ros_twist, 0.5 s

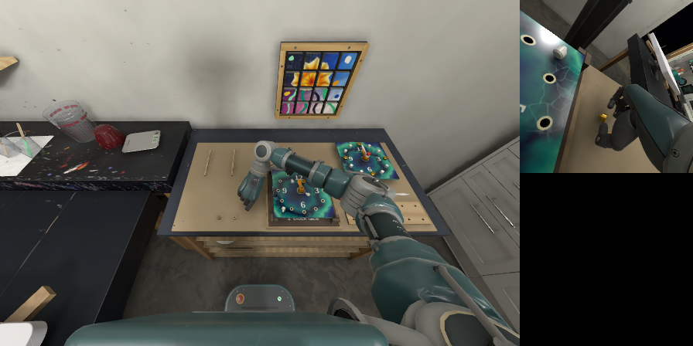R 447 36 823, 7 20 -98, -94 34 0, 19, tips 17 23 107, 17 71 108, 6 44 72, -10 40 63, -21 40 58. Base. Head 0 54. Camera 127 -2 1453, 59 0 -81, 0 -100 0

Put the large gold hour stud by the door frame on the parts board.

twist: {linear: {x: 0.000, y: 0.000, z: 0.027}, angular: {x: 0.00, y: 0.00, z: 0.00}}
gripper: {position: 0.019}
thumb: {thumb_x: 0.000, thumb_y: 0.000, thumb_z: 0.000}
index: {index_x: 0.000, index_y: 0.000, index_z: 0.000}
middle: {middle_x: 0.000, middle_y: 0.000, middle_z: 0.000}
ring: {ring_x: 0.000, ring_y: 0.000, ring_z: 0.003}
little: {little_x: -0.001, little_y: 0.000, little_z: 0.002}
cmd_vel: {linear: {x: 0.000, y: 0.000}, angular: {z: 0.000}}
head: {pan: 0.00, tilt: 0.00}
